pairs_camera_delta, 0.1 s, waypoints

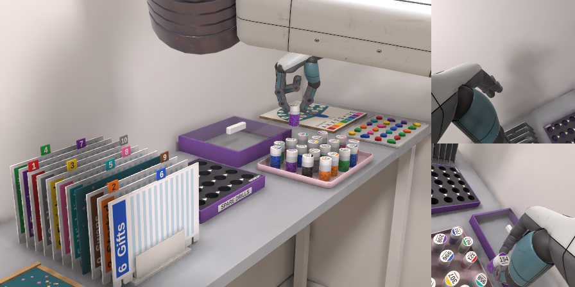R 196 -95 1480, 0 94 33, -100 -3 8, 8, tips 21 37 153, 24 78 154, 9 54 82. L -91 -352 1009, 0 94 33, 82 19 -54, 119, tips 22 14 152, 30 -130 154, 6 -130 154. Camera 1325, 0 -94 -33

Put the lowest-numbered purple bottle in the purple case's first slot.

R: position x=-61 y=+16 z=-48 rotation rx=+0.1 ry=-0.3 rz=+0.1 grip=-8 thumb thumb_x=+1 thumb_y=+15 thumb_z=-5 index index_x=+2 index_y=-16 index_z=-5 middle middle_x=+0 middle_y=+0 middle_z=-1 | L: position x=+0 y=-1 z=+0
